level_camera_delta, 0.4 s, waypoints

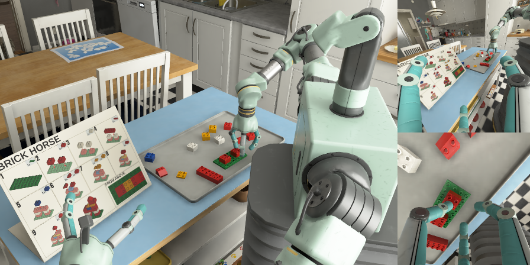R 178 799 1151, 0 100 0, 74 0 -67, 48, tips 0 -32 147, 27 16 147, -27 16 147. L -184 559 542, 7 14 99, 92 -38 -2, 142, tips 0 82 147, 71 -41 147, -71 -41 147. Base. Camera 1676, 1 54 84, 100 -1 0

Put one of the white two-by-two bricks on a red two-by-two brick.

R497489505500500500514t500493500i507504500m494504500 L500500500 B500500500
